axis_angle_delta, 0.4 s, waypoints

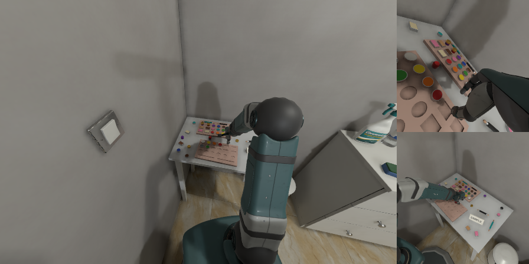R 588 -122 54, -1 -5 -100, 98 -18 0, 21, tips 15 21 124, 15 72 125, 6 43 74. Base. Camera 22 160 687, 72 -11 -68, -15 -99 0

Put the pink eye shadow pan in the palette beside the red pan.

position: 1.2 -16.1 0.1; rotation: -0.33 0.06 -0.94 10.3; gripper: 2.1; thumb: 0.0 0.0 0.0; middle: 0.0 0.0 -0.1
base: 0.0 0.0 0.0
